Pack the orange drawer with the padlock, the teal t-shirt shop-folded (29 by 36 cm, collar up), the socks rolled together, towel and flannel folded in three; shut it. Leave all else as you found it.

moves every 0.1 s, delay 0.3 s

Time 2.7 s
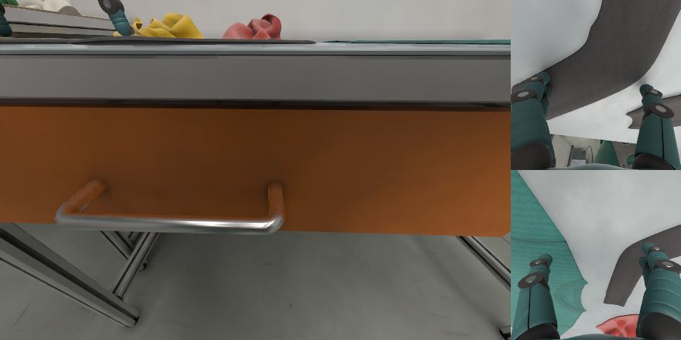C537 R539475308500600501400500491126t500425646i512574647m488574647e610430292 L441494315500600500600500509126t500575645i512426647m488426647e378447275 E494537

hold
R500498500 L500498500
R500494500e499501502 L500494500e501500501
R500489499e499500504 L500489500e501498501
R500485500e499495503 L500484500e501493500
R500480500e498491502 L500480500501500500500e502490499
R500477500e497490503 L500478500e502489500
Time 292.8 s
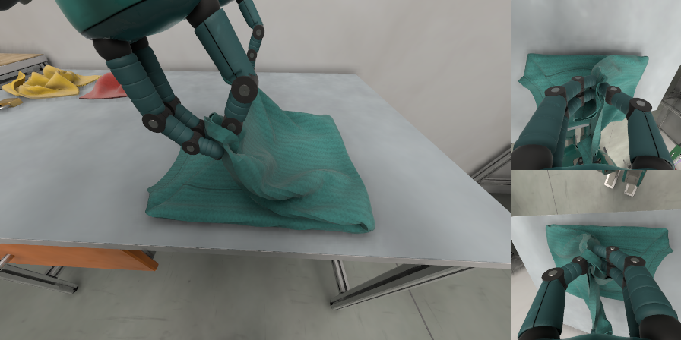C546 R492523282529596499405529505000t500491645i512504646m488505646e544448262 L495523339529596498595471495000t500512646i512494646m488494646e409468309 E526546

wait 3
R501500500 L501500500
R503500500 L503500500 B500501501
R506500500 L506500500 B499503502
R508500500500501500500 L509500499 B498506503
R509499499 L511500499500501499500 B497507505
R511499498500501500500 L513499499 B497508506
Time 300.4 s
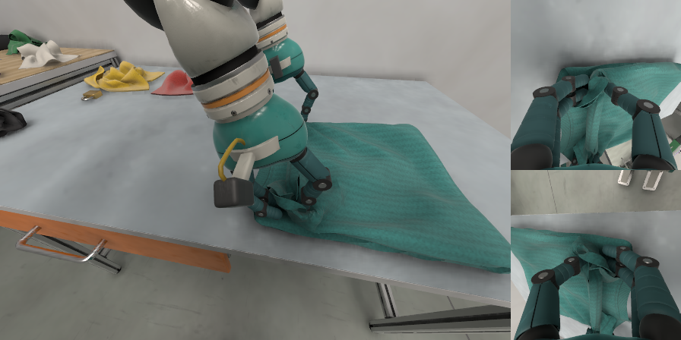C546 R512548279538592493409539516031t500475645i512523646m488523646e554463262 L522548335538592492591461483031t500525645i512477647m488476646e431485311 E526546

R499499500t500511497i500491498m500491498 L500499500
hold
Rt500505499i500495499m500495499
Ri500498500m500498500
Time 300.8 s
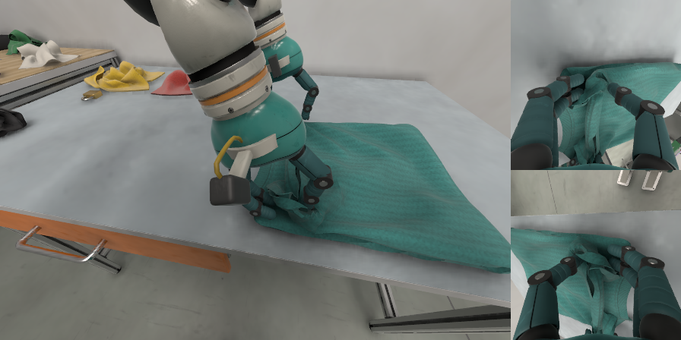C546 R512547279538592493409539516031t500476645i512524646m488524646e554463262 L522547335538592493591461483034t500526645i512475647m488475646e430485311 E526546

Rt500499501i500500501
Rt500498501m500501501
Rt500498501i500501501
hold
Rt500499501
R499498500 L498498500500499500500
R497495501 L496495500
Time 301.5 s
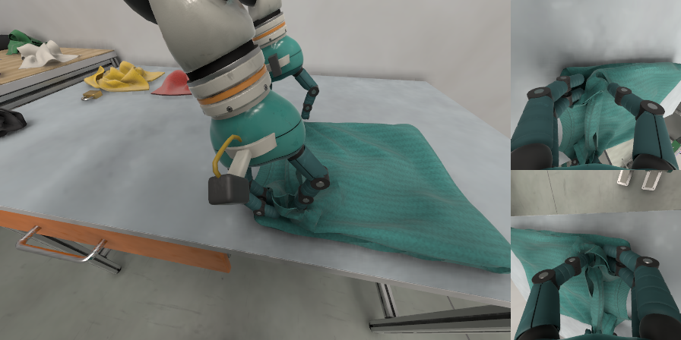C546 R512547279538592493409539516020t500481644i512518646m488518646e554463262 L522547335538592493591461483034t500526645i512475647m488475646e430485311 E526546

R494491501500500501500 L494491501500500501500
R492487501500500502500e498489501 L492487501500500502500
R491483502501500503500 L491484502501500503500
R491481502501500503500 L491483501501500503500
R493480501500500503500t500495500i500505500m500505500 L492481501500500504500
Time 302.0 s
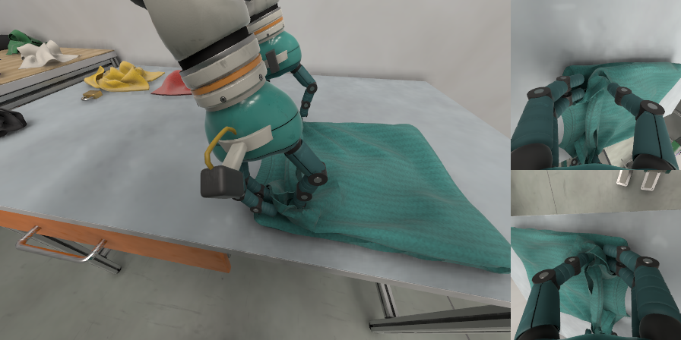C546 R510544279537593493409538516021t500481645i512518646m488518646e553460262 L520544335537592493591462484034t500526645i512475647m488476646e428482311 E526546

R494480501500500504500t500494500i500506500m500506500 L493480501500500504500
R495480501501500505500 L495480501501500504500
R495480501501500505500 L495480501501500505500
R496479501501500504500 L495479500500500505500
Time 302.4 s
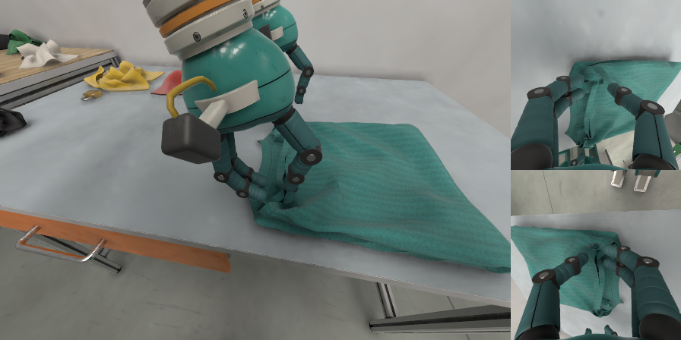C546 R506535280532595494407532517027t500477645i512521646m488522646e554455262 L516535336532595495593467484034t500526645i512475647m488476646e427477312 E526546

R496478500500500504500 L496478500500500505500
R497479500500500504500 L498479500501500505500
R499481500501500504500 L499481500501500504500
R500484500501500503500 L499484500500500503500
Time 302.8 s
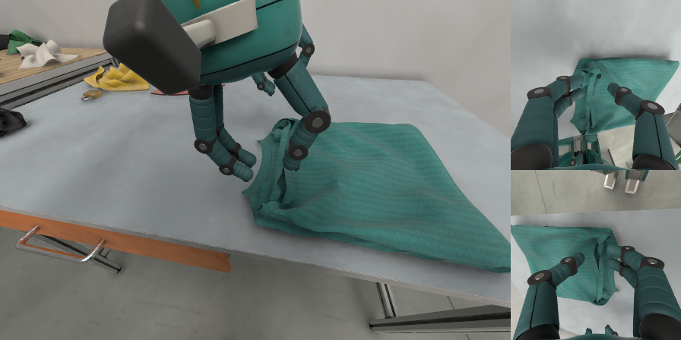C546 R504525281525597496405526517032t500475645i512524646m488524646e558451261 L514525336525597496595474484034t500526645i512475647m488476646e428471314 E526546

R499488501500500503500 L499487500500500503500
R499493501 L500493500
R500497500
L500500500
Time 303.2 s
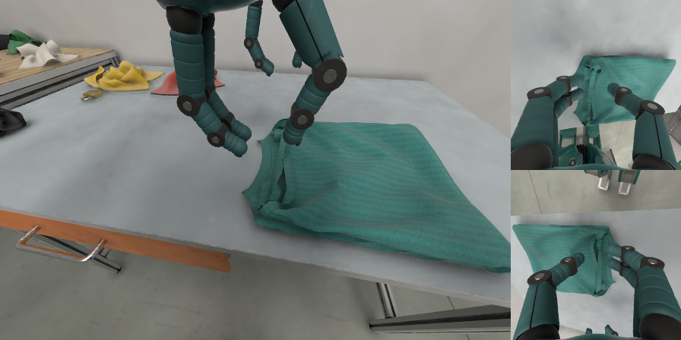C546 R503519281521598497404521517032t500475645i512524646m488524646e561447260 L513519336521598497596479484034t500526645i512475647m488476646e430466314 E526546

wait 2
B500501501
B501506504
B502512507
B503517511
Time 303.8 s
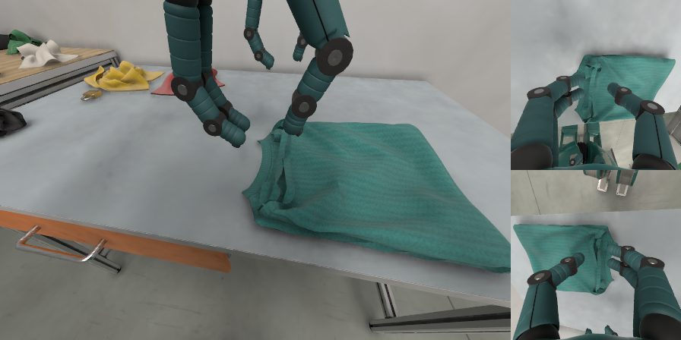C546 R503517281520598496404520517032t500475645i512524646m488524646e561447260 L513517336520598497597480483034t500526645i512475647m488476646e430466314 E526546

B504522515
B505526518
B505530519
B505533521
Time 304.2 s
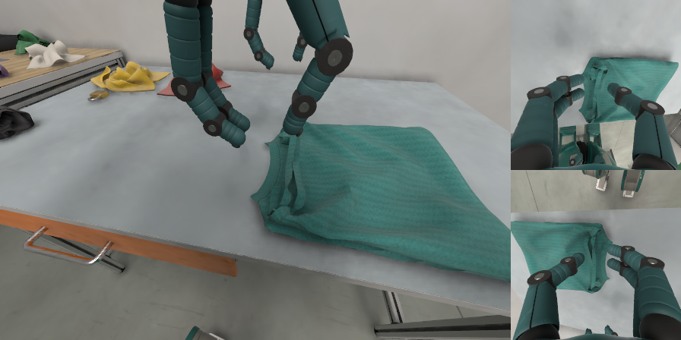C546 R503517281520598496404520517032t500475645i512524646m488524646e560447262 L513517336520598497597480483034t500526645i512475647m488476646e428466315 E526546

B505535523
B506535524
B506535523
B506534522
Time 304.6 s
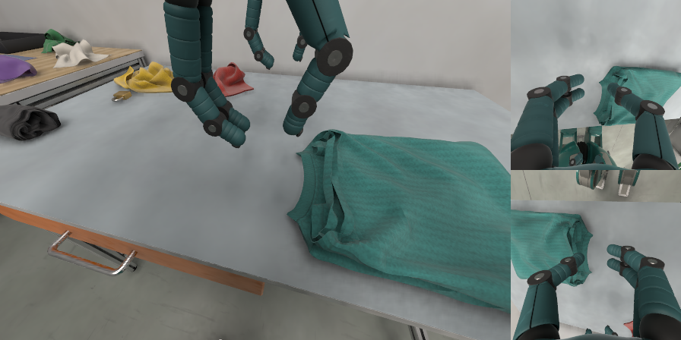C546 R503517281520598496404520517032t500475645i512524646m488524646e561447260 L513517336520598497597480484034t500526645i512475647m488476646e430466314 E526546

B505532521
B505530520
B504527518
B504522515
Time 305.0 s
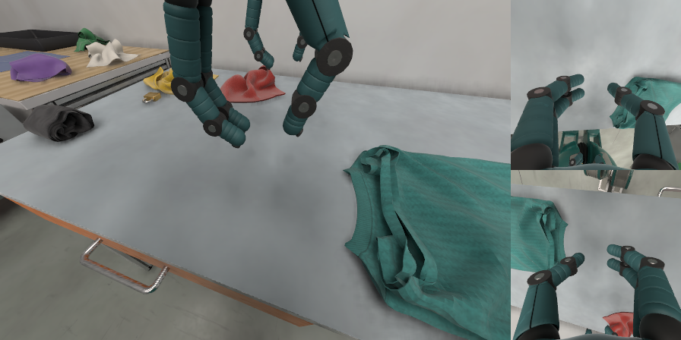C546 R503517281520598496404520517032t500475645i512524646m488524646e561447260 L513518336520598497597480484034t500526645i512475647m488476646e430466314 E526546

B503517511
B502512508
B501506504
hold
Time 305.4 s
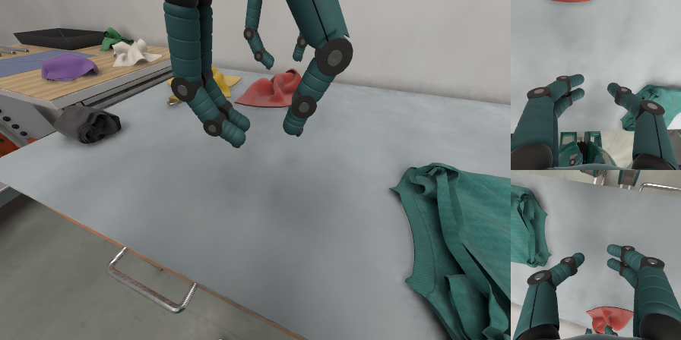C546 R503517281520598496404520517032t500475645i512524646m488524646e561447260 L513518336520598497597480484034t500526645i512475647m488476646e431466314 E526546

hold
E498498
E485486
E465468
